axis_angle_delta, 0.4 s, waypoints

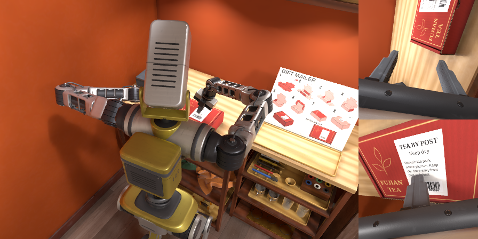R 498 62 97, 5 34 -94, -14 -93 -35, 0. L 418 221 179, 77 -30 -57, -57 9 -82, 70. Base. Camera -528 -335 1036, 66 33 -67, 44 -90 -2

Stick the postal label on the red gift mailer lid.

right position: -2.3 0.4 -1.1; rotation: 0.57 0.68 0.46 0.2
left position: 0.0 0.0 0.0; rotation: -0.04 -1.00 0.06 0.4
base: 0.0 0.0 0.0
